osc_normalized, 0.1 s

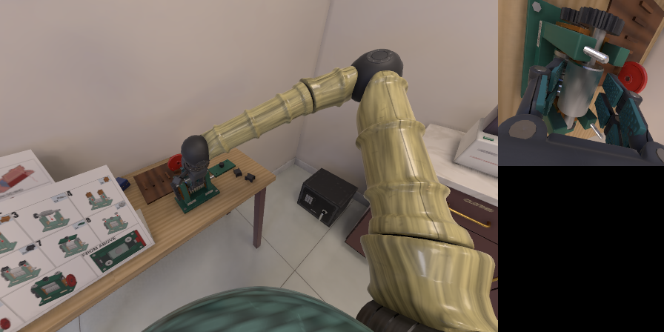R 645 94 898, 47 26 -84, 74 40 54, 55. Camera 133 -19 1360, 74 -17 -65, -23 -97 0

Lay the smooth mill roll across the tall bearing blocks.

[-0.002, -0.002, 0.006, 0.000, 0.000, 0.000, 0.02]
